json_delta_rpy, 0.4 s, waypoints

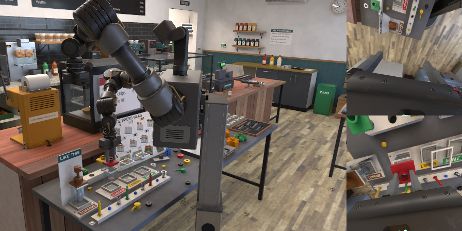R 406 -100 189, 0 0 -100, -51 -86 0, 29. L 438 180 564, 0 0 -100, -87 50 0, 110. Base. Camera -60 1241 856, 10 -95 -29, -99 -12 3

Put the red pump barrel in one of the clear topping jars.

{"right": {"position": {"x": 0.3, "y": 1.0, "z": -28.0}, "rotation": {"roll": 0.0, "pitch": -0.1, "yaw": 0.0}, "grip": 0.21}, "left": {"position": {"x": 0.2, "y": 0.3, "z": 0.0}, "rotation": {"roll": -0.1, "pitch": 0.2, "yaw": -0.8}}, "base": {"forward": 0.2, "left": 0.0, "turn_left": 0.0}}
